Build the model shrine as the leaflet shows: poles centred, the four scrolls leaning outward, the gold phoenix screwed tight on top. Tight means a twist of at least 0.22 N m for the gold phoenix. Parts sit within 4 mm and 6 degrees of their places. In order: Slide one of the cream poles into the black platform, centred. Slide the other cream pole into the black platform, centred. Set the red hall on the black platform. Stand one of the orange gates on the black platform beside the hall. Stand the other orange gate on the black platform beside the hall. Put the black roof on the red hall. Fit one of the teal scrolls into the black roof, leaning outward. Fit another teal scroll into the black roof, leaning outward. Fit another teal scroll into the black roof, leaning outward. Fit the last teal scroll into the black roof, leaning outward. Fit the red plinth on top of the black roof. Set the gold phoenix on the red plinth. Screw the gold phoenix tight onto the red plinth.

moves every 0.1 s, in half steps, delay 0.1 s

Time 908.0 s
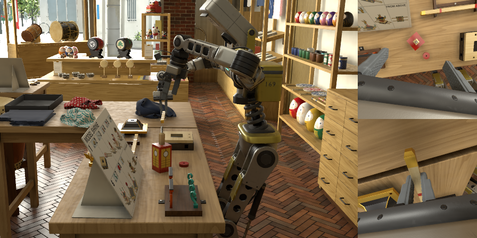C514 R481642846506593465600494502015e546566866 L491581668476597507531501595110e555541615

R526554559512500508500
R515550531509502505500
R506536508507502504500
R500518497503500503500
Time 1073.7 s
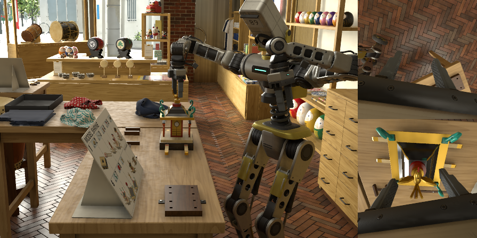C514 R499596755500600500548500412084e512542826 L594579615520597485439500420060e652544630

R500500500500392500500
R500500500500390500500
R500500500500390500500
R498500499500392500500e498504499
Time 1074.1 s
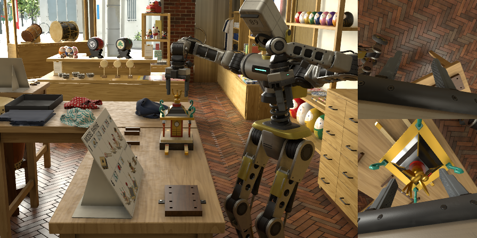C514 R499596755500600500593500464084e511543826 L594579615520597485439500420060e653544630

R500500500500392500500
R500500500500392500500
R500500500500392500500
R500500500500392500500e500502503
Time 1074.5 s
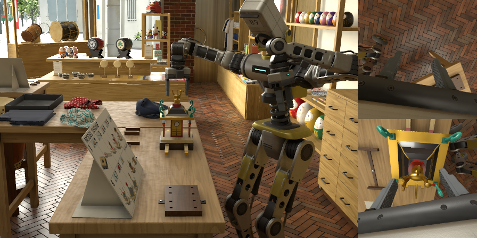C514 R499596755500600500586500551084e511545826 L594579615520597485439500420060e653544630

R500500500500390500500
R500500500500390500500
R500502500500392500500
R500500500500392500500e500502500
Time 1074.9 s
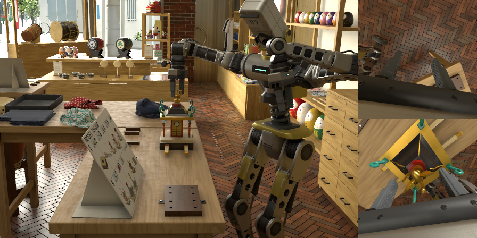C514 R499596755500600500523500597084e511547826 L594579615520597485439500420060e653544630

R500500500500394500500
R500498500500406500500
R500500500500426500500
R500500500500458500500
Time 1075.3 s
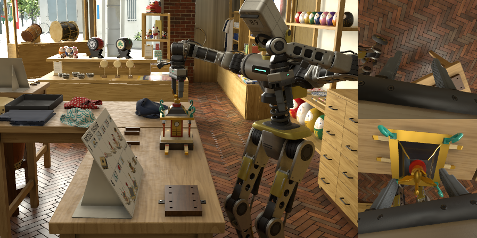C514 R499596755500600500459500591084e511547826 L594579615520597485439500420060e652544630

R500500500500484500500
hold
hold
R500500500500530500473
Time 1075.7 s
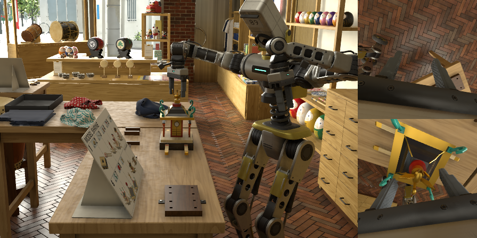C514 R499596755500600499442500582084e511548826 L594579615520597485439500420060e652544630

R500500500502562501500e501490498
R500500500502586501500
R500500500500600500500
R500500500498608499500
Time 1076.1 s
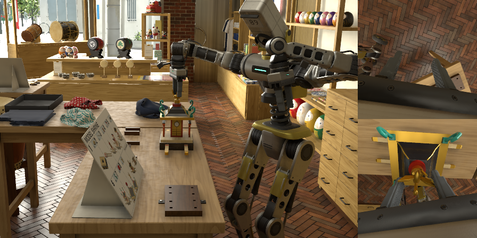C514 R499596755499600500477500597057e511546826 L594579615520597485439500420060e652544630

R500500500498610499500e503490500
R500500500500610500500
R500500500500610500500
R500500500500608500500
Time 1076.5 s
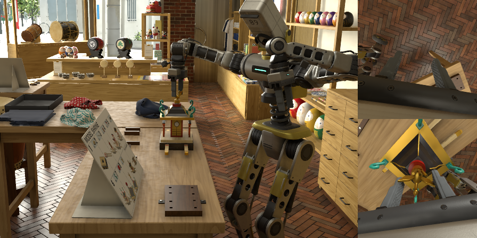C514 R499596755500600500554500584057e511545826 L594579615520597485439500420060e652544630

R500500500500608500500e501492498
R500500500500610500500
R500500500500610500500
R500500500500610500500e503492500
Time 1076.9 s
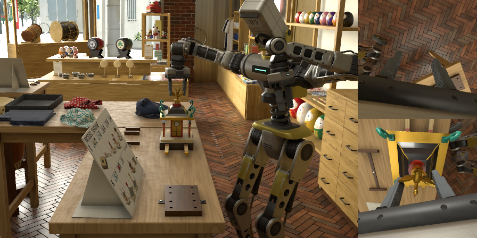C514 R498596755500600500598500520057e511544826 L594579615520597485439500420060e652544630

R500500500500610500500
R500500500500610500500
R500500500500606500500e501492498
R498500499500594500500
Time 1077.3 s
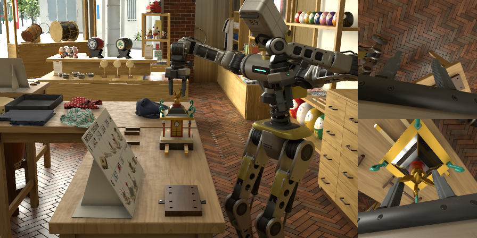C514 R499596755500600500582500442057e512543826 L594579615520597485439500420060e652544630

R500500500500570500527
R500500500500514500500
R500500500500458500500
R500500500500418500500e500502500
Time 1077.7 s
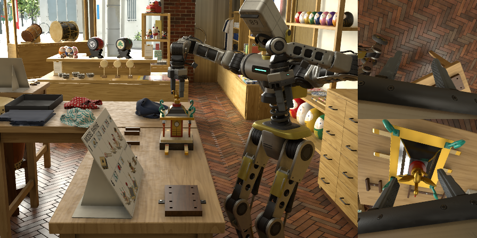C514 R498596755500600500548500412084e512542826 L594579615520597485439500420060e652544630

R500500500500400500500
R500500500500392500500
R500500500500390500500
R500500500500392500500e499504502
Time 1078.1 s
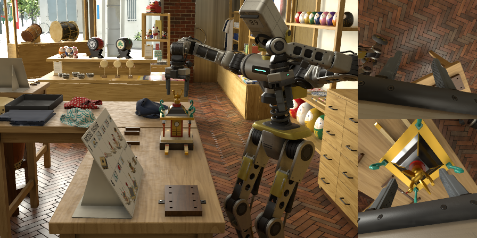C514 R498596755500600500596500472084e511544826 L594579615520597485439500420060e652544630

R500500500500392500500
R500500500500390500500
R499500502500390500500e500504503
R500500500500392500500
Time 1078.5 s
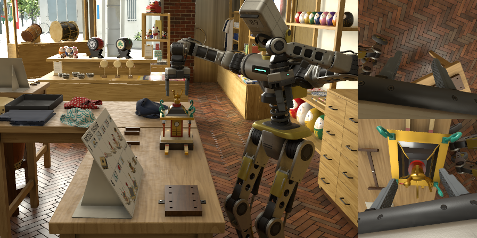C514 R498596755500600500587500550084e511545826 L594579615520597485439500420060e652544630

R500500500500392500500
R500500500500392500500
R500500500500392500500e500500500
R500500500500390500500
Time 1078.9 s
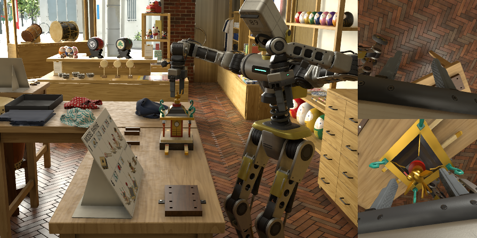C514 R498596755500600500525500597084e511546826 L594579615520597485439500420060e652544630

R500500500500394500500
R500500500500408500500
R500500500500430500473
R500500500500484500500
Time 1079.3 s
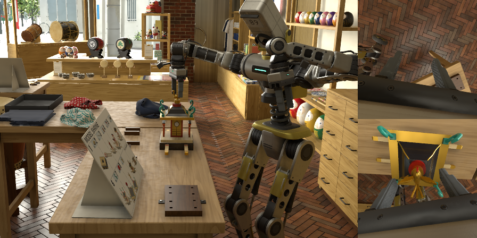C514 R498596755500600500461500592084e511547826 L594579615520597485439500420060e652544630

R500500500500542500500e501492498
R500500500500582500500
R500500500500602500500
R500500500500608500500
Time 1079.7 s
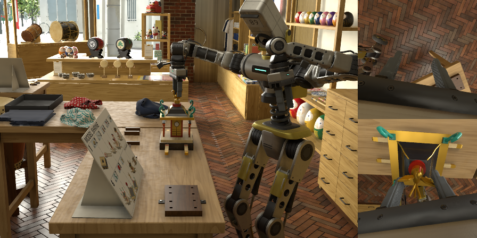C514 R499596755500600500478500598057e511546826 L594579615520597485439500420060e652544630

R500500500500608500500e501492498
R500500500500608500500
R500500500500610500500
R498500499500610500500e501492498
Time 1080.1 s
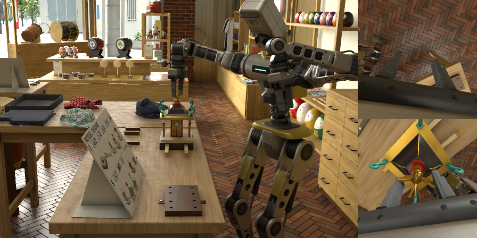C514 R499596755500600500562500578057e511545826 L594579615520597485439500420060e653544630

R498500499500610500500
R500500500498610499500
R500500500498608499500e505490504
R500500500500608500500
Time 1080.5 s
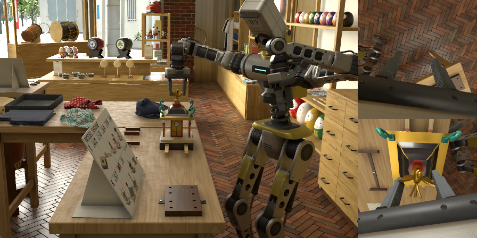C514 R498596755500600500600500509057e511544826 L594579615520597485439500420060e653544630

R500500500502608501500
R500500500500610500500
R500500500500608500500
R500500500500594500500e503490500
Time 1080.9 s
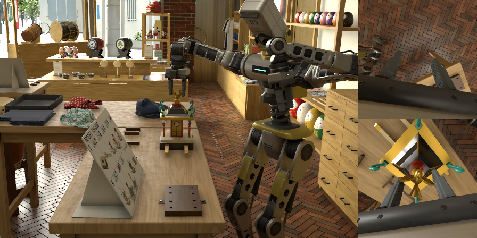C514 R498596755500600500582500443057e512543826 L594579615520597485439500420060e652544630

R500500500500574500500
R500500500500542500500
hold
R498500499500502500500
